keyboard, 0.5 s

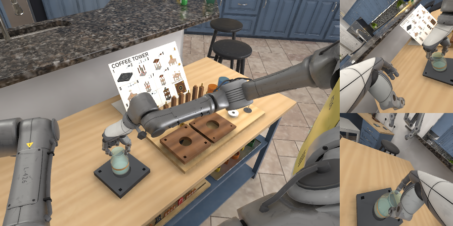R -176 699 585, 1 100 1, -100 1 -5, 26, tips 14 21 134, 17 76 135, 7 49 68, -11 47 60. L -347 574 449, 0 100 0, 28 0 -96, 60, tips 12 -13 134, 26 -89 135, 7 -89 135, -11 -44 71. Base. Camera 836, 2 65 76, 100 -2 0

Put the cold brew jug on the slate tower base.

R> f8 x15
